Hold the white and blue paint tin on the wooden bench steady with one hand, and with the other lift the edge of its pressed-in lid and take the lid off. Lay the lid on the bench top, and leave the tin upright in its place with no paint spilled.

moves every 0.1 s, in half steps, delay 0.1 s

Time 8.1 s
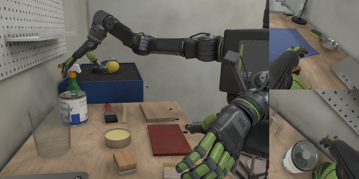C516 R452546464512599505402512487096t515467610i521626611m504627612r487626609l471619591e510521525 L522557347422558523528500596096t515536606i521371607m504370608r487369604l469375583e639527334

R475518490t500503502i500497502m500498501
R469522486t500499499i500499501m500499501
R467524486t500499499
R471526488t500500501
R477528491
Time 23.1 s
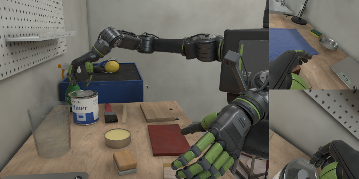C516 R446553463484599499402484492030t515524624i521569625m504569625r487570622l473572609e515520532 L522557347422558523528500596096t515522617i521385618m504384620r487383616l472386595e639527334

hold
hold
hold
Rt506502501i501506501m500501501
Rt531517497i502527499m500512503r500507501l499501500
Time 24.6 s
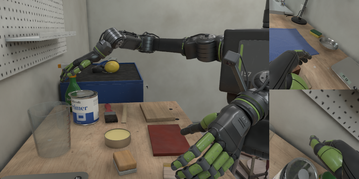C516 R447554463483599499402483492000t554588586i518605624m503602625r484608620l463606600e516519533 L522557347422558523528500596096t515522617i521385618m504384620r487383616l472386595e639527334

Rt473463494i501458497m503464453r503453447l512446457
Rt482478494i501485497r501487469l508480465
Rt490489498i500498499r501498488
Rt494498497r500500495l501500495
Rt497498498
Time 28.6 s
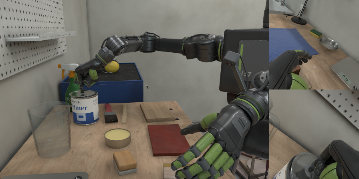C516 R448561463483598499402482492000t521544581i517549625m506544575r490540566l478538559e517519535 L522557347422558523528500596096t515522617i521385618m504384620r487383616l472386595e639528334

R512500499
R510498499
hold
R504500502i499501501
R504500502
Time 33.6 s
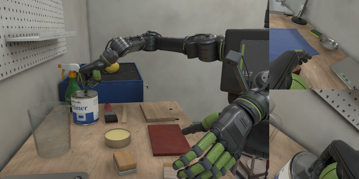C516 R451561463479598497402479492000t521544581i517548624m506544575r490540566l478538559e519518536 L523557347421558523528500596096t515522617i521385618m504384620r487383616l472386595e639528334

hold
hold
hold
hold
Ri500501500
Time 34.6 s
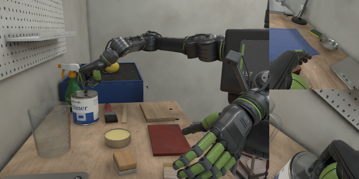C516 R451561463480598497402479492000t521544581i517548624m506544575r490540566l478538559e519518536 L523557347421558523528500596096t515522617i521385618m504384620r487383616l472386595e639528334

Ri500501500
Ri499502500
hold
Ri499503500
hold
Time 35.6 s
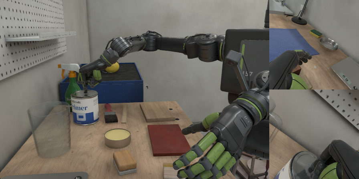C516 R452561463480598497402479492000t521544581i517549625m506544575r490540566l478538559e519518536 L523557347421557523528500596096t515522617i521385618m504384620r487383616l472386595e639528334

Ri499505501
Ri499505501
Ri499506501
Ri499506501
hold
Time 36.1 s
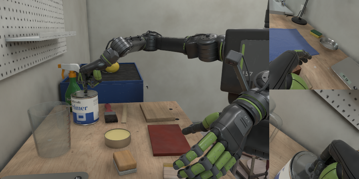C516 R452561463480598497402479492000t521544581i517549625m506544575r490540566l478538559e519518536 L523557347421557523528500596096t515522617i521385618m504384620r487383616l472386595e639528334

Ri499506501
Ri499506501
Ri499507501
hold
hold
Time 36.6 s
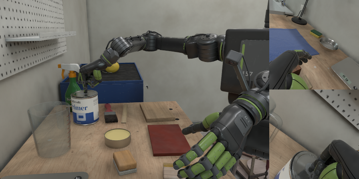C516 R452561463480598497402479492000t521544581i517550625m506544575r490540566l478538559e519518536 L523557347421557523528500596096t515522617i521385618m504384620r487383616l472386595e639528334

hold
Ri499507501
hold
Ri498508501
hold
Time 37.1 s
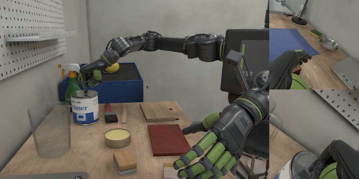C516 R452561463480598497402479492000t521544581i517550625m506544575r490540566l478538559e519518536 L523557347421557523528500596096t515522617i521385618m504384620r487383616l472386595e639528334

hold
hold
R498532504
R498526504
R498514504503500492500
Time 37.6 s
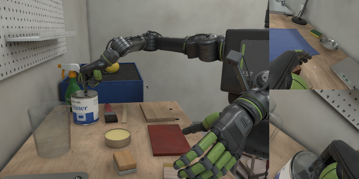C516 R452561463480598497402480492000t521544581i517550625m506544575r490540566l478538559e519518536 L523557347421558523528500596096t515522617i521385618m504384620r487383616l472386595e639528334

R498504502505498488500i498508501
R496500502509496479500
R498498500510496471500
R500498498510494467500i498509502
R500498498510492465500
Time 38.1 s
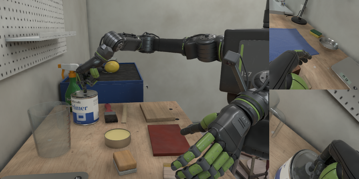C516 R452560463497600502401497488000t521544581i517552626m506544575r490540566l478538559e516520533 L522557347422558523528500596096t515522617i521385618m504384620r487383616l472386595e639528334

R502498498508494473500i499507501
R504500498505496482500
R504502498
R504502498502498496500
R506502498i499502500
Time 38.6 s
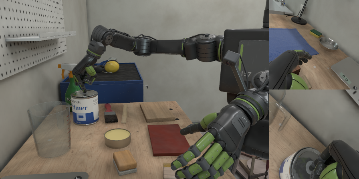C516 R452559463514599507402515485000t521544581i516554626m506544575r490540566l478538559e511522527 L522557347422558523528500596096t515522617i521385618m504384620r487383616l472386595e639527334

hold
Ri500501500
Ri501496499
Rt498499511i499511502m500501505r500500502
Rt496484534i499541501m498515526r499503518l500499508
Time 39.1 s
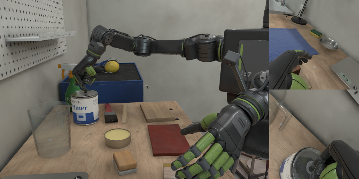C516 R452560463514599507402515484000t521544582i517551625m506544576r490540566l478538559e511523526 L522557347422558523528500596096t515522617i521385618m504384620r487383616l472386595e639528334

Rt495456541i499567491m497550540r497529544l498509532
Rt496428519i502575481m498572530r497566544l494546545
Rt495436497i502558478m498568509r498581522l492583519
Rt496459485i504526484m501540495r500560499l492574497
Rt500484489i504507494m501520493r501527492l498542482
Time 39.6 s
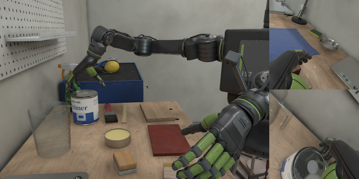C516 R452560463514599508402515484096t515473615i518626610m503617613r487610614l471598603e511523526 L522557347422558523528500596096t515522617i521385618m504384620r487383616l472386595e639528334

Rt501495494r501513493
Rl501506493
hold
Rt500504504i500495504m500496504r500496504l501500500
R500504500t500504505r500496504
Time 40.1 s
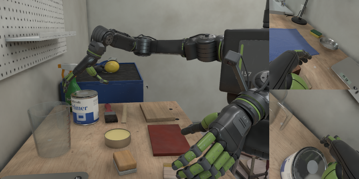C516 R452560463514599508402515484096t515464606i521629607m504629609r488629605l470624585e511523526 L522557347422558523528500596096t515522617i521385618m504384620r487383616l472386595e639527334

R502512500i500496504m500496504r500495504
R504522502t500502503i500500501m500500501
R504528502t500506504i500496502m500497501
R504532500t501500500i500498501m500499501
R504532500t500505502i500495503m500497501
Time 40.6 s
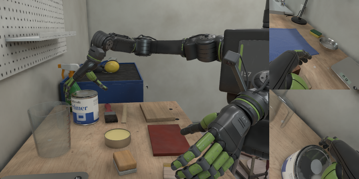C516 R452566463515599507402516484096t515471613i521624612m504625613r488625609l471621588e512523527 L522557347422558523528500596096t515522617i521385618m504384620r487383616l472386595e639528334

R506526500t501513506i500492504m500495502
R508520501t500501500i500501499m500499500
R508514501t500495498i500503499m500502500
R510510501i500504498
Ri499501500
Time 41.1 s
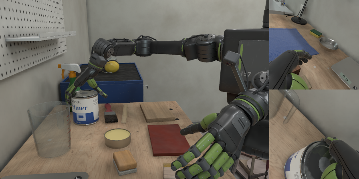C516 R453572462514599507402515484096t515471613i521626611m504624614r488625609l471621588e512523528 L522557347422558523528500596096t515522617i521385618m504384620r487383616l472386595e639528334

hold
R504502502
Ri500497503
hold
Rt500506504i500499501m500491507r500493506l501492507
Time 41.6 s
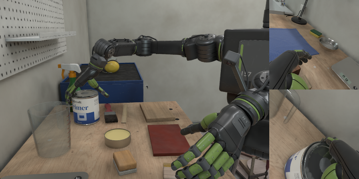C516 R453572463514599507402515484096t515469612i521626611m504625614r488625609l471621588e512523528 L522557347422558523528500596096t515522617i521385618m504384620r487383616l472386595e639528334

Rt500512507i500499500m500487509r500489508l501489510
Rm500487509r500489508l501489509
R504500502m500486506r500488507l500490508
Rt500509504i500492504m500494500r500499500l501500500
Rt500503500r500501499l500502498
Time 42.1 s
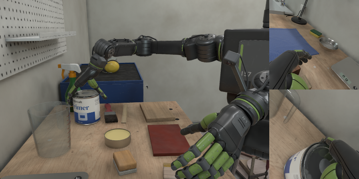C516 R453572463514599507402515484096t516479619i521624612m504614622r488611619l471608600e512523528 L522557347422558523528500596096t515522617i521385618m504384620r487383616l472386595e639528334

Rt499506501i500491505m500494501r500501500l501500500
Rm500492503r499500500l500497502
Rt499503501i500496503m500492503r500499500l500497502
Rt500503502i500497503m500491503r500498501
Rt500504502r500499500
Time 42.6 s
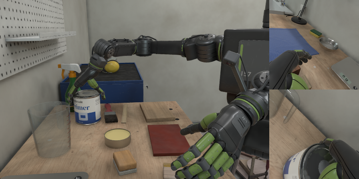C516 R453572463514599507402515484096t514484619i521616617m504611623r487612618l472606601e512523528 L522557347422558523528500596096t515522617i521385618m504384620r487383616l472386595e639528334

Rt501505502i500496503
Rt501506502i500496502
Rr500501500
Rt500505501
Ri500498501m501493502
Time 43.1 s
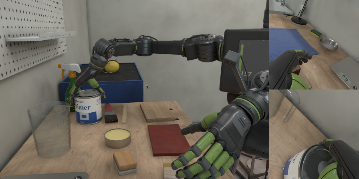C516 R453572463514599507402515484096t515485620i521615618m504610624r487612618l472606601e513523528 L522557347422558523528500596096t515522617i521385618m504384620r487383616l472386595e639528334

hold
hold
hold
hold
hold
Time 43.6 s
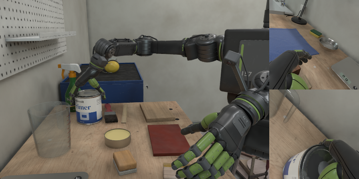C516 R454572463514599507402515484096t515487620i521615618m504610624r487613618l472606601e513523528 L522557347422558523528500596096t515522617i521385618m504384620r487383616l472386595e639528334

hold
hold
Rt498503501m501492501r500499500
hold
hold
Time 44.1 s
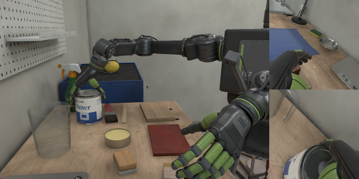C516 R454572463514599507402515484096t515486620i521615618m504609624r487612618l472606601e513523528 L522557347422558523528500596096t515522617i521385618m504384620r487383616l472386595e639528334

hold
Ri500499500r500501500
hold
hold
hold
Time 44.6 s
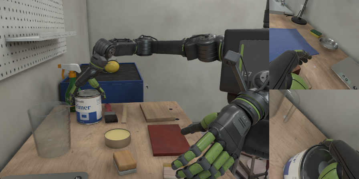C516 R454572463514599507402515484096t514486621i521614618m504610624r487613618l472606601e513523528 L522557347422558523528500596096t515522617i521385618m504384620r487383616l472386595e639528334

hold
hold
hold
hold
hold
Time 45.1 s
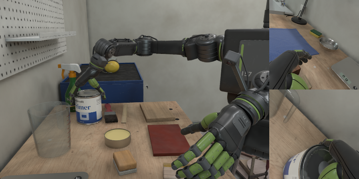C516 R454572463514599507402515484096t514486621i521614618m504610624r487613618l472606601e513523528 L522557347422558523528500596096t515522617i521385618m504384620r487383616l472386595e639528334

hold
Rt500504501i500501500r500499500
hold
hold
hold
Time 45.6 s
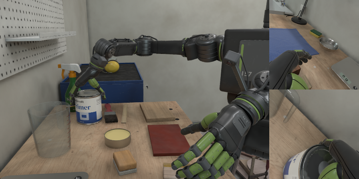C516 R454572463514599507402515484096t515486621i520616617m504610624r487612618l472606601e513523528 L522557347422558523528500596096t515522617i521385618m504384620r487383616l472386595e639528334

hold
hold
hold
hold
hold
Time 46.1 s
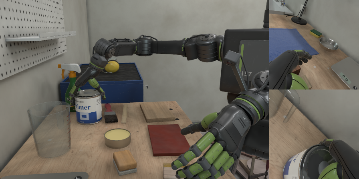C516 R454572463514599507402515484096t515486621i520616617m504610624r487612618l472606601e513523528 L522557347422558523528500596096t515522617i521385618m504384620r487383616l472386595e639528334

hold
hold
hold
hold
hold
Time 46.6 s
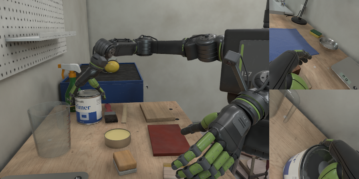C516 R454572463514599507402515484096t515486621i520616617m504610624r487612618l472606601e513523528 L522557347422558523528500596096t515522617i521385618m504384620r487383616l472386595e639528334

hold
hold
hold
hold
hold
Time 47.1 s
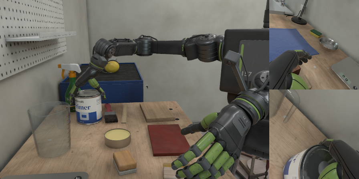C516 R454572463514599507402515484096t515486621i520616617m504610624r487612618l472606601e513523528 L522557347422558523528500596096t515522617i521385618m504384620r487383616l472386595e639528334

hold
hold
hold
hold
hold
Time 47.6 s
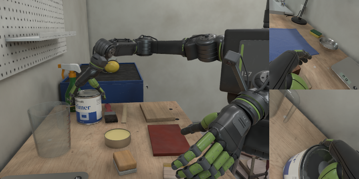C516 R454572463514599507402515484096t515486621i520616617m504610624r487612618l472606601e513523528 L522557347422558523528500596096t515522617i521385618m504384620r487383616l472386595e639528334

hold
hold
hold
hold
hold
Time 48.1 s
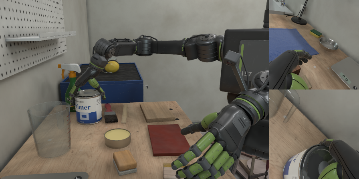C516 R454572463514599507402515484096t515486621i520616617m504610624r487612618l472606601e513523528 L522557347422558523528500596096t515522617i521385618m504384620r487383616l472386595e639528334

hold
hold
hold
R502498500500500500500
hold
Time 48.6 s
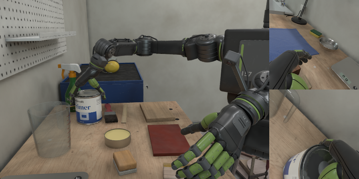C516 R454572463514599507402515484096t515487621i520616617m504610624r487612618l472606601e513523529 L522557347422558523528500596096t515522617i521385618m504384620r487383616l472386595e639528334

Rt500506502i500492504m500492502r500501500
Rt500508502i500491504m500491502
Rt500507502i500493504m500492502
Rt500500501i501500500m501500499r500504498l499505497
Rt500489496i501508496m501510493r500509494l500509493
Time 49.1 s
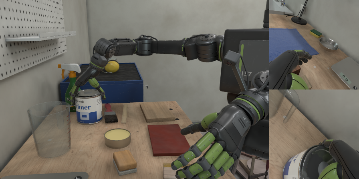C516 R454571463514599507402515485096t515486621i520613619m503609624r487613618l472607600e513523529 L522557347422558523528500596096t515522617i521385618m504384620r487383616l472386595e639528334

Rt504484492i501510493m501514489r500510493l499513489
Rt500486491i500510493m500514490r500509494
Rt499489491l499506494
Rt495494493i500502498m500503498
hold
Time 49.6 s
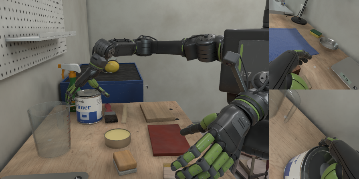C516 R453572463514599507402515484096t516467610i521624612m504625613r487625610l471620590e513523528 L522557347422558523528500596096t515522617i521385618m504384620r487383616l472386595e639528334

Rt498500499i500499501
R502500500
Rt500502501
R502494500t500503502
R504488502t501504503
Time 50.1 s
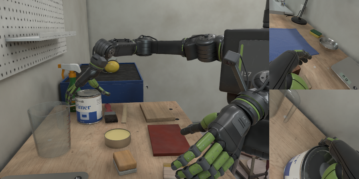C516 R454572463514599507402515484096t513465607i521623613m504625613r487625610l471619590e513523529 L522557347422558523528500596096t515522617i521385618m504384620r487383616l472386595e639528334

R504482506498500502500t501504503
R506480506t501503502
R508478505498502502500t501501502
R508480503498502502500
R506484504498500502500
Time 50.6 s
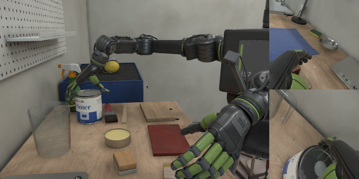C516 R454568464513599506402514485096t514469611i521623613m504625613r487625610l471620590e514522530 L522557347422558523528500596096t515522617i521385618m504384620r487383616l472386595e639528334

R504488502
hold
hold
hold
hold
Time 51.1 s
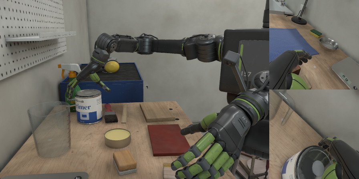C516 R454566464512599506402513485096t515469612i521623613m504625613r487625610l471620590e514521531 L522557347422558523528500596096t515522617i521385618m504384620r487383616l472386595e639528334

hold
hold
hold
hold
hold
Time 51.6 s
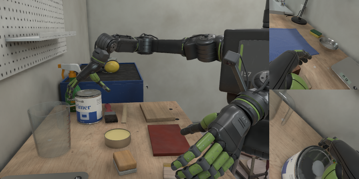C516 R455567464512599506402513485096t515469612i521623613m504625613r487625610l471620590e514521531 L522557347422558523528500596096t515522617i521385618m504384620r487383616l472386595e639528334

hold
hold
hold
hold
hold
